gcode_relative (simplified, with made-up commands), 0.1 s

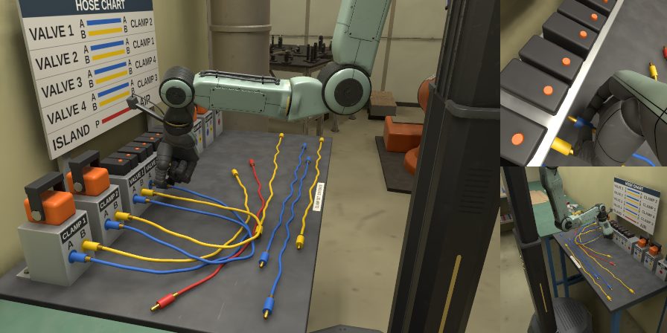R 534 78 44, 22 40 -89, -3 -91 -42, 0, tips 21 45 127, 24 71 130, 8 53 76, -14 51 68. Base. Camera 154 866 462, 19 -90 -39, -98 -21 0

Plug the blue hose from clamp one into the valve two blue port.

G91 G1 X1.9 Y-0.1 Z0.3
